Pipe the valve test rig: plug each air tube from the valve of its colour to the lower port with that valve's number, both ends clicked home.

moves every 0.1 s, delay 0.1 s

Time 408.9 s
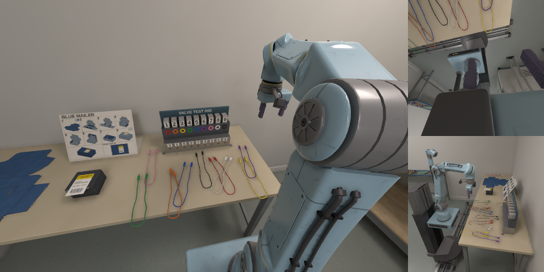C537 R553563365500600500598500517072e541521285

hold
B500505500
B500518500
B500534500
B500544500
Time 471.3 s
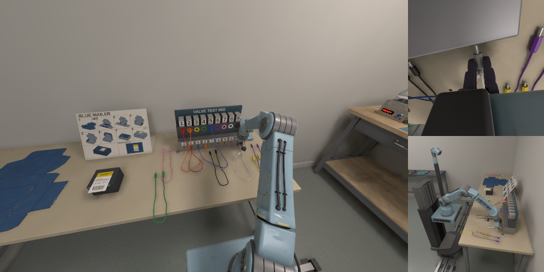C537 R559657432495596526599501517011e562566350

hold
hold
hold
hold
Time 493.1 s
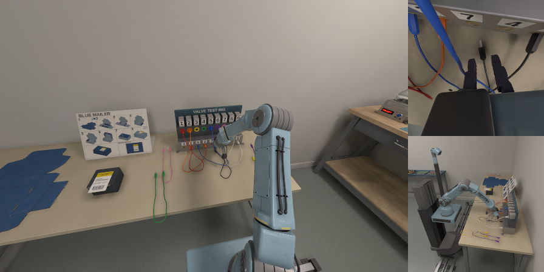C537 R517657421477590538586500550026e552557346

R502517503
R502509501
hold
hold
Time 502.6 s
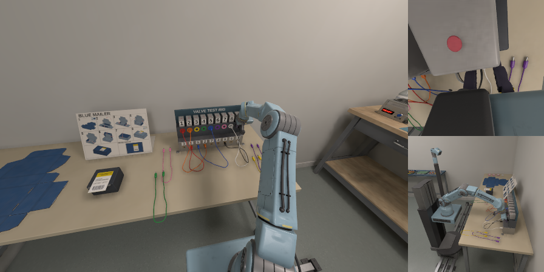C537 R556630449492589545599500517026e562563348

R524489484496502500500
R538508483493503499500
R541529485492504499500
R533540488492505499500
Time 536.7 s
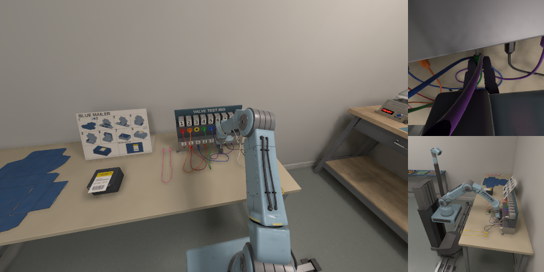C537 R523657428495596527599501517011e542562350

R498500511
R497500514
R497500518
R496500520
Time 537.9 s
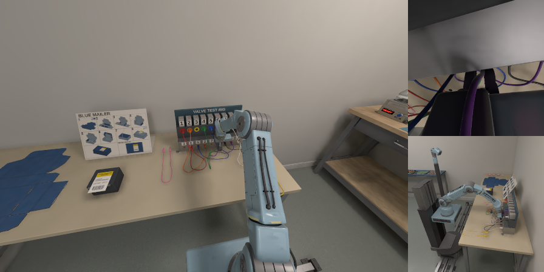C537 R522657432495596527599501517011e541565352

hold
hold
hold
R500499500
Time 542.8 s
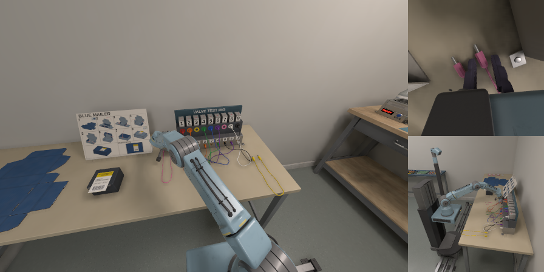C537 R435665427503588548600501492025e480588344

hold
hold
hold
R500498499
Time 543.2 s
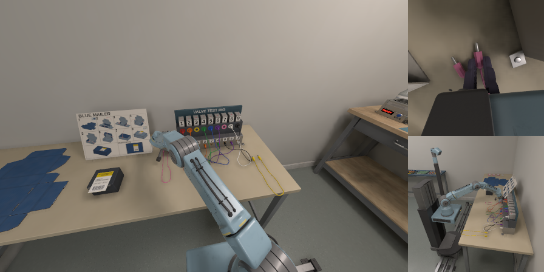C537 R435665427503588548600501493012e480588344

R502487495
R504473490
R508461485500499500500
R511455481500497500500
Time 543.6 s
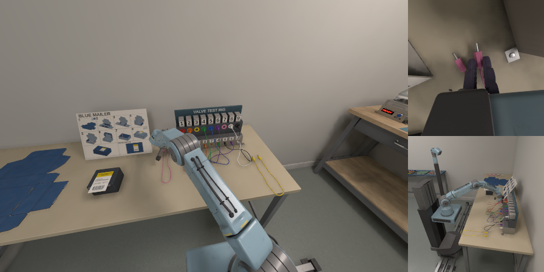C537 R436659425502588548600501493011e481582342

R513450478500496500500
R515451479500497500500
R523457483500497499500
R533463487500496499500e533462485
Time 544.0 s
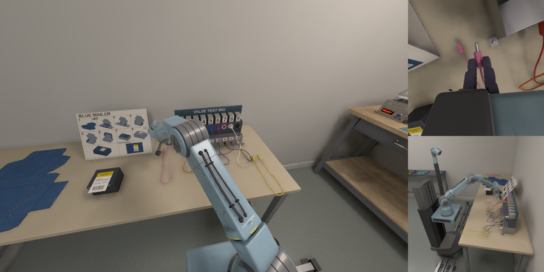C537 R442639416500587549600502497011e488562333

R544476494499496500500
R551489501499496500500
R555496505500496500500
R555499507500497500500
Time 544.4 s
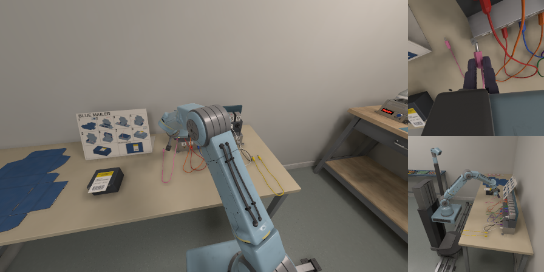C537 R460628413498587548600501503011e503548329

R554500507500497500500
R555500507500497500500
R555500507500497500500
R555501507500497500500
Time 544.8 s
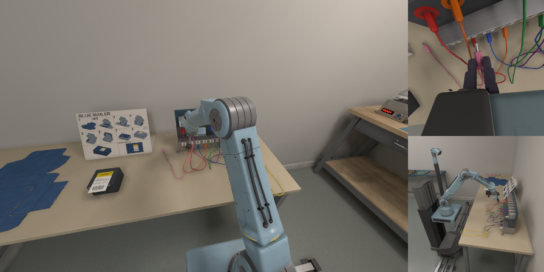C537 R483627415495587549600501508011e518542329

R552502503500496500500
R546507499500496500500
R529526501500496500500
R509545506500497500500
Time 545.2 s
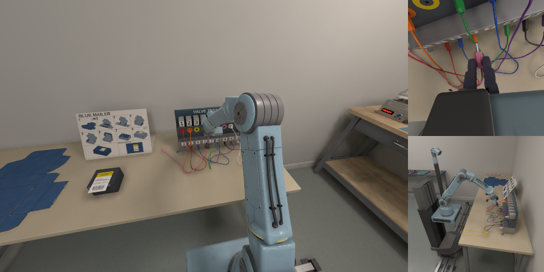C537 R506629417493587549599501513011e533540329

R503555510500498500500
R506552511
R509540513
R507527513
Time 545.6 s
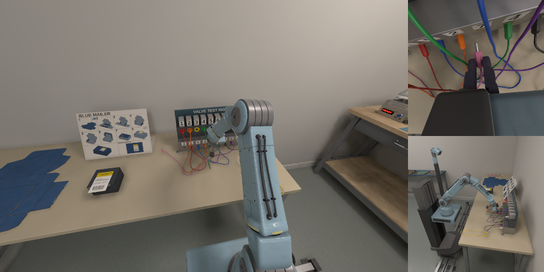C537 R509650420491587548599501517011e532550340

R505513508
R502504503
hold
hold
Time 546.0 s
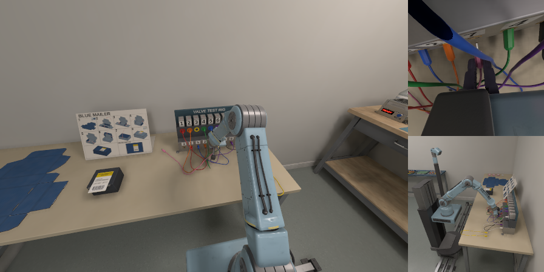C537 R511657424491587548599501517011e532555345

R500500502
R500500504
R500501506
R499501508
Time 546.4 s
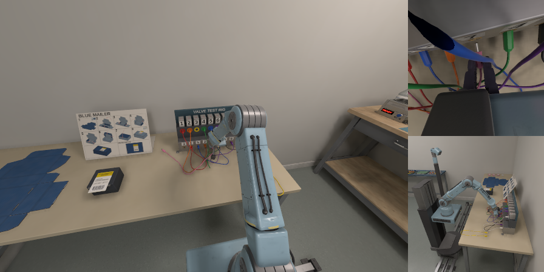C537 R511657425491587548599501516011e532556346

R498500511
R498500515
R497500519
R497500521
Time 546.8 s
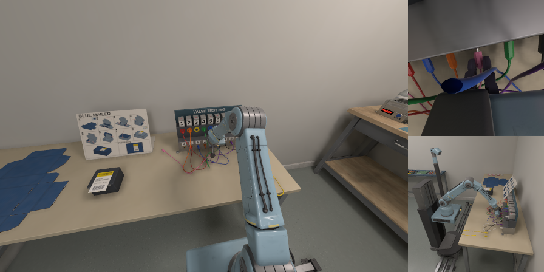C537 R511657429491588547599501516011e533558348

R497500521503499500500
hold
R497500517
hold
R498500515
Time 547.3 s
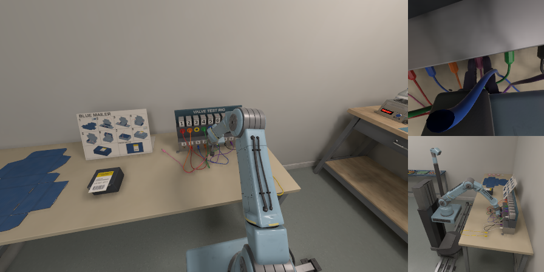C537 R510657431492589545599501516011e533560350

R499500508
R501500500
R501500498
hold
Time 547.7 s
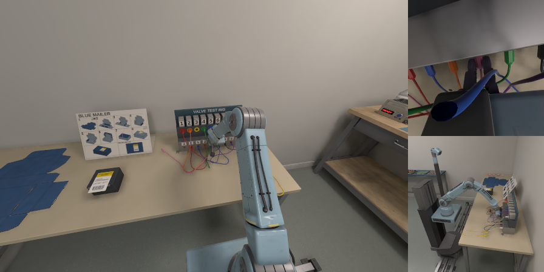C537 R511657430491587548599501517011e533559348

hold
R501499498500500500514
hold
hold
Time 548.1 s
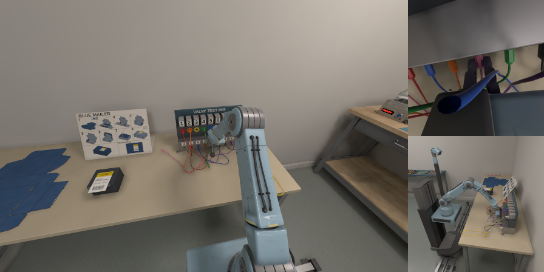C537 R511657429491587548599501517017e533558348

hold
R501498499
R500488495
R500475490
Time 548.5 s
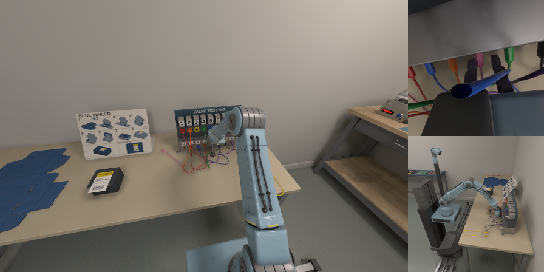C537 R511656429491587548599501517026e533558347

R500461490500497500500e517478481
R500452492500495500500e525477479
R502448494499495500500
R498450494499494500500
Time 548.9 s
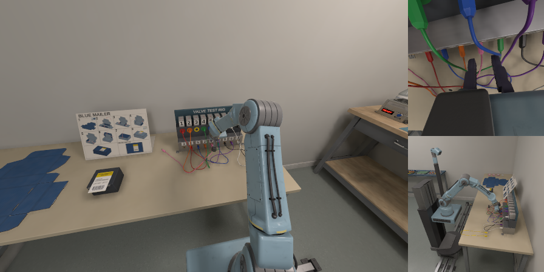C537 R511639425489587548598501521026e538549340

R487463491499492500500
R473479488499491500500
R459491488499492500500
R451497489499494500500
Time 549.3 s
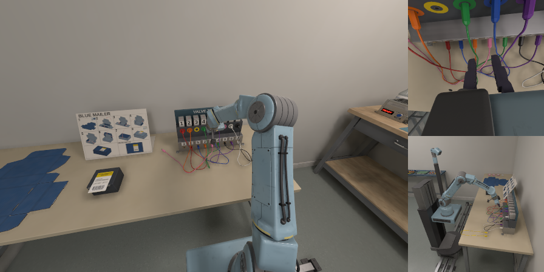C537 R503625421484588545595501532026e543543333

R446500490499494499500
R446501490500494499500
R448501490500494500500
R447500490499494500500
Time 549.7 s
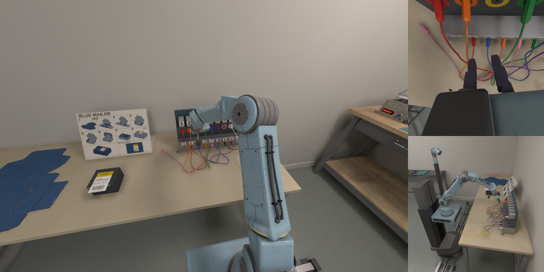C537 R481625416481588543591500541026e532544334

R446500490499493500500
R447501489500493500500
R448500490500493500500
R448501491499493500500e475515507
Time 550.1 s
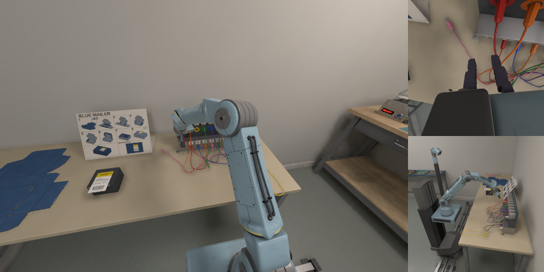C537 R457625411477589540587500550026e520547335

R450509494499493500500e474521511
R453518500500493500500e473526515
R461530508500492499500
R474539516499493500500
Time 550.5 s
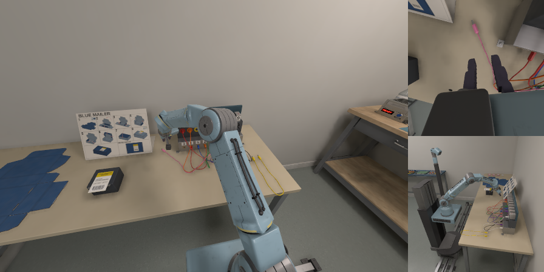C537 R436630410473589536581500559026e508556340

R482545520499493500500
R485546521500493500500
R488541519500494500500
R492531515500496500500
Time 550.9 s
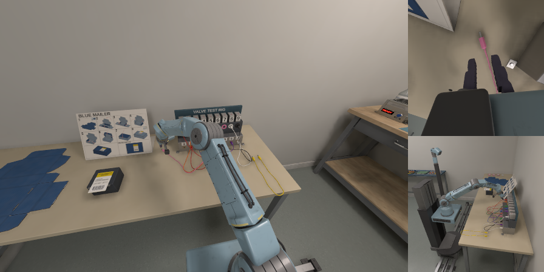C537 R428649419470590532574500567026e500574349

R496516509500498500500
R498506503
hold
hold
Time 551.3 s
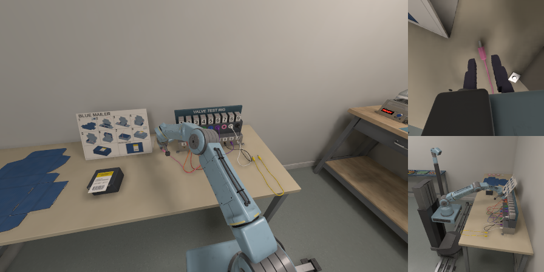C537 R426655422469590531572501569026e498583353

R499512501500494500500
R497523502500489500500
R499526503500492500500
R501517503
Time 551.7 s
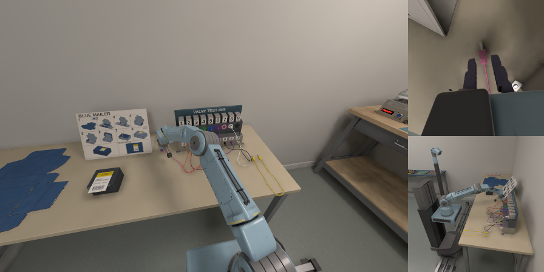C537 R425661422466590528565501576026e498588355

R502509502
hold
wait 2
R500500500500500500474
hold
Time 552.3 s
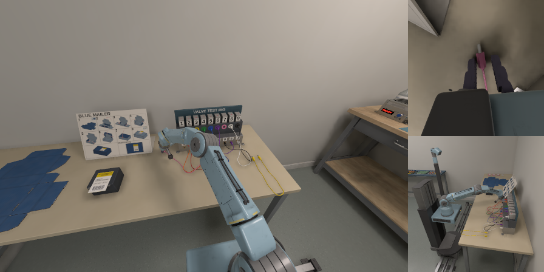C537 R426665423466590528564500576026e498591356

hold
hold
hold
hold
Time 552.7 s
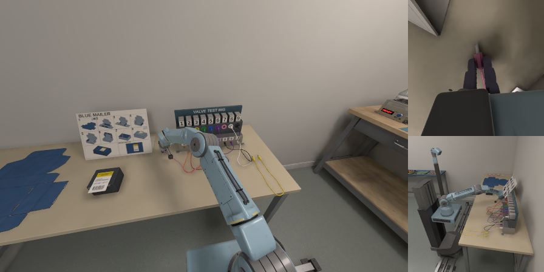C537 R426665423466590528564500576012e498591356

hold
hold
R503494497
R507484492
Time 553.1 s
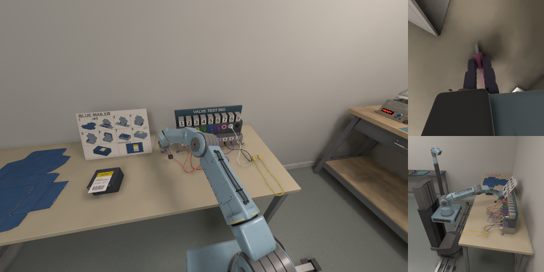C537 R426665423466590528564500576011e498591356

R514478483500502500500
R523480473500504500500
R529483466500506500500
R533484464500507500500
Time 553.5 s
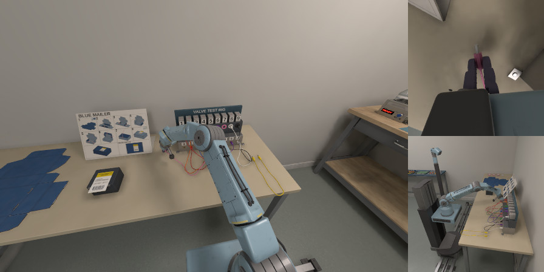C537 R432657416467590529567500574011e504577353

R533484462499507500500
R533484462499507500500
R534484463500507500500e514460469
R534484464500507500500
